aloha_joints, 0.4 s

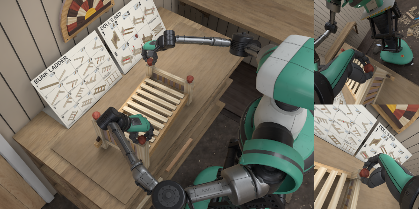R joints 51 46 -45 89 34 -78 51, 593 -307 210, 0 0 -100, 93 -36 1, 24, tips 15 25 124, 24 64 125, 6 64 125, -10 43 56, -22 42 51. L joints 87 41 -85 80 124 -94 -94, 447 144 275, 1 -1 -100, 70 71 0, 24, tips 18 -26 124, 24 -65 125, 6 -65 124, -10 -43 56, -22 -42 51. Torso joints 372. Base. Camera 184 659 1320, 21 -54 -82, -93 -36 0
[1.524, 0.718, -1.485, 1.394, 2.160, -1.649, -1.646, 0.25, 0.018, -0.026, 0.124, 0.024, -0.065, 0.125, 0.006, -0.065, 0.124, -0.010, -0.043, 0.056, -0.022, -0.042, 0.051, 0.886, 0.809, -0.782, 1.561, 0.592, -1.357, 0.885, 0.25, 0.015, 0.025, 0.124, 0.024, 0.064, 0.125, 0.006, 0.064, 0.125, -0.010, 0.043, 0.056, -0.022, 0.042, 0.051, 0.372, 0.000, 0.000, 0.000]

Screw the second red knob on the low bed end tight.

[1.528, 0.681, -1.487, 1.363, 2.145, -1.701, -1.706, 0.10, 0.013, -0.051, 0.116, 0.022, -0.053, 0.121, 0.006, -0.054, 0.120, -0.010, -0.043, 0.055, -0.021, -0.042, 0.051, 0.888, 0.805, -0.784, 1.556, 0.591, -1.356, 0.883, 0.10, 0.021, 0.052, 0.115, 0.022, 0.049, 0.120, 0.005, 0.051, 0.120, -0.011, 0.042, 0.056, -0.022, 0.042, 0.051, 0.372, 0.000, 0.000, 0.000]
